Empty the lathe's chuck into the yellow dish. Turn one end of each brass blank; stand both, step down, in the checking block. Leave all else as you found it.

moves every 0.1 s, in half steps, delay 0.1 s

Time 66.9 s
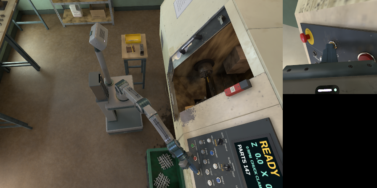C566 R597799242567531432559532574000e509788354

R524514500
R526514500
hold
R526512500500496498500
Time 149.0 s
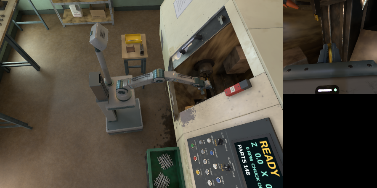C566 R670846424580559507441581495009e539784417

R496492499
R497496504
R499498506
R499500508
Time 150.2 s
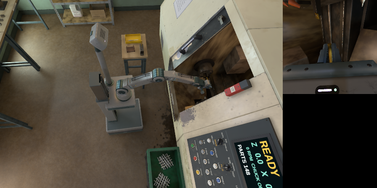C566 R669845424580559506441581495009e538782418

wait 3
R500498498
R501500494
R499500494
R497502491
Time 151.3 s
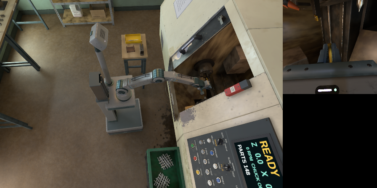C566 R668846423580559507441581495009e538782417

R499498506
R501500506
R499500508
R498498510
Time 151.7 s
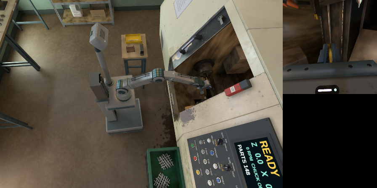C566 R668846424580559507441581495009e538782418

R498498512
R500500500500500500500
R500500500
hold
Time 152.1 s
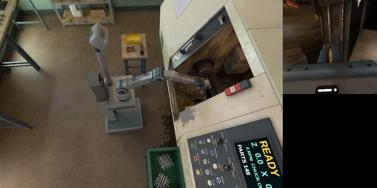C566 R668846424580559506441581495009e538782419

R500498500
hold
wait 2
R500498500502500498500
R501498496
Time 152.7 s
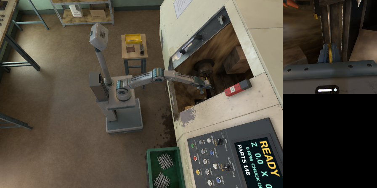C566 R668846424580559506441581495009e538782419

R503498492
R507500493
R509502497
R509502497
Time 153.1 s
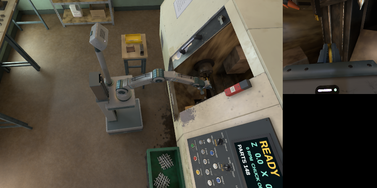C566 R669846424581559506442581495009e539783417

R506500499
R504500503
R501500508
R499500508
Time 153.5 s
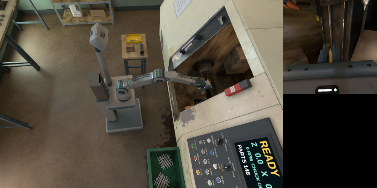C566 R670846424581559506442581495009e540784418

R499500508
R499498508
R500498512
R500498514
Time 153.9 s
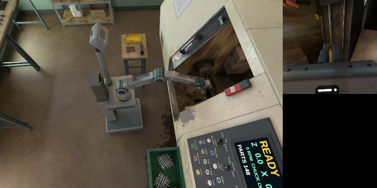C566 R670846425581559506442581495009e539784419

R500500500
hold
R500500500
R500498500
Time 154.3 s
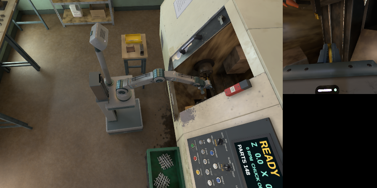C566 R670846425581559506442581495009e539784418

hold
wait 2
R500500498
R499500494
R497500491
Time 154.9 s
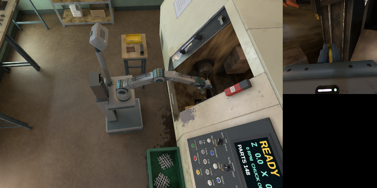C566 R670846425581559506442581495009e540784418

R495500493
R495502495
R494502499
R496502501
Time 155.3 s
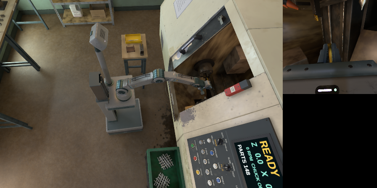C566 R670847423581559506442581495009e539783417

R499500506
R499500506
R499500508
R499498508
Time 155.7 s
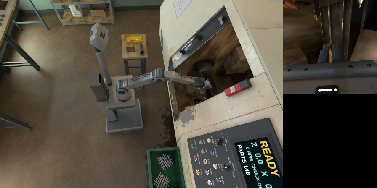C566 R669847424581559506442581495009e539783418

R500498510
R500500512
R500500500
hold
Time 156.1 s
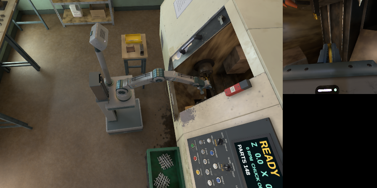C566 R669847424581559506442581495009e539783418

R500500500
R500500500
hold
hold
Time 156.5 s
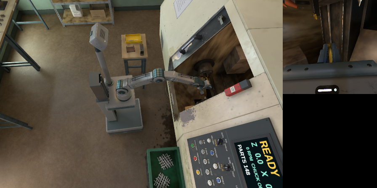C566 R669847424581559506442581495009e539783418

hold
R500498498
R501498494
R501496492
R501494494
R501490494
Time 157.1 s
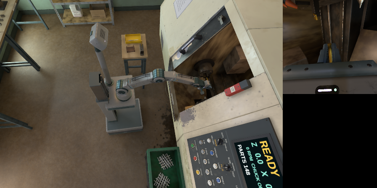C566 R669846424581559506442581495009e539783417

R501490496
R500494500
R501498506
R501498508
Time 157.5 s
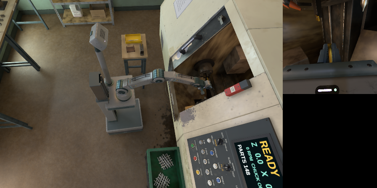C566 R670845423581559506442581495009e539783417

R499498508
R499498508
R498500512
R498500510
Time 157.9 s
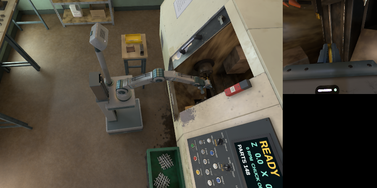C566 R669845425581559506442581495009e539783418

R499498508
R499498504
hold
hold
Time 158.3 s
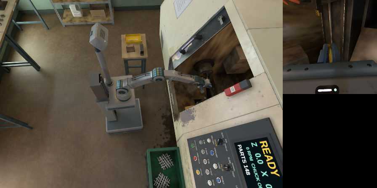C566 R669845427581559506442581495009e539783420

hold
R498498522
R497498544
R496498560
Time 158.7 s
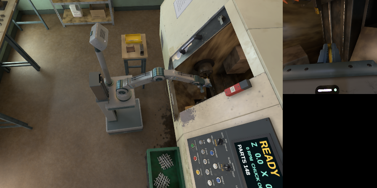C566 R669845429581559506441581495009e539783421

R496496558
R496496548
R498494536
R498494526
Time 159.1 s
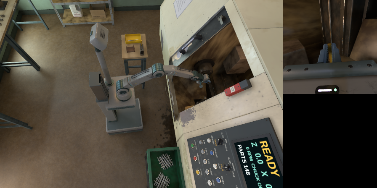C566 R668846441580559506441581495009e538783431

R499494520
R500494512
R500494510
hold
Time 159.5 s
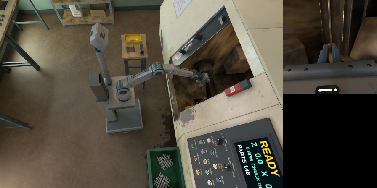C566 R668846442580559505441580495009e538783433

hold
R501496508502498498518
R501498508
R500504498
R497504491
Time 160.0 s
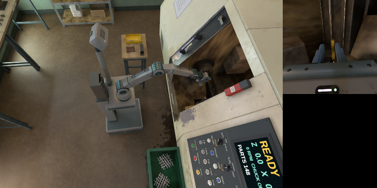C566 R668845444581559507441581495027e538783433

R482490485500502500500
R461472479
R434456469502502500500
R414454457506502503500
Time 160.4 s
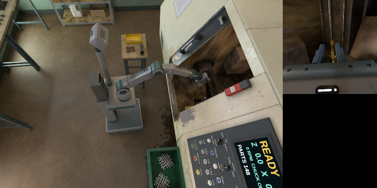C566 R664843442581559506441581495027e534778431

R402470445509504508500
R397490436512508512500
R396504430514510515500
R397510426516510515500
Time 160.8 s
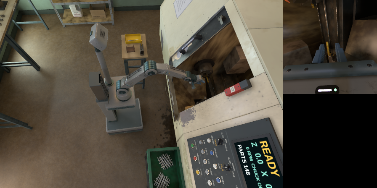C566 R643837429578562507437578503027e516760418

R395512425516508515500
R395512425518508515500
R397508424518510515500
R398508422515512517500e427474453
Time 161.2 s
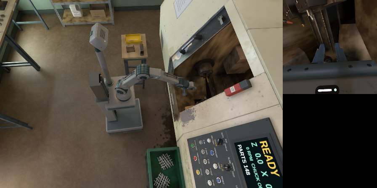C566 R624838416573568509432572513027e505754407

R400504420515514517500e428476470
R402500419516516515500
R403498413516520515500
R406494409513522516473
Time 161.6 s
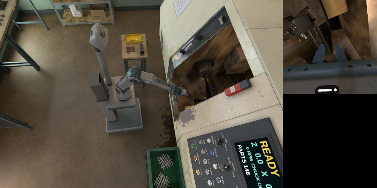C566 R603839399566574509427562528027e490749399

R410490410513522516500
R412486406511524516500
R415482402511528516500
R422476399510532514500
